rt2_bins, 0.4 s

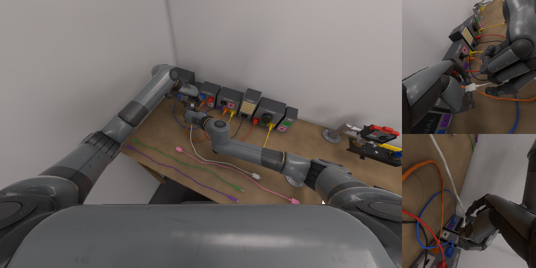R 567 35 921, 93 0 -37, 1 100 2, 14, tips 25 24 124, 26 75 125, 6 35 77, -12 33 68. L 620 43 904, -1 -4 -100, -24 97 -4, 5, tips 16 -30 108, 25 -59 110, 6 -45 64, -14 -43 56. Base. Head 0 58. Camera 119 0 1426, 53 0 -85, 0 -100 0

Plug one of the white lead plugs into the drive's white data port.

0 144 132 127 132 125 123 218 128 128 128 128 128 128 128 128 128 128 128 128 128 128 128 128 128 128 255 128 128 128 128 128 128 128 128 128 128 128 128 128 128 128 128 128
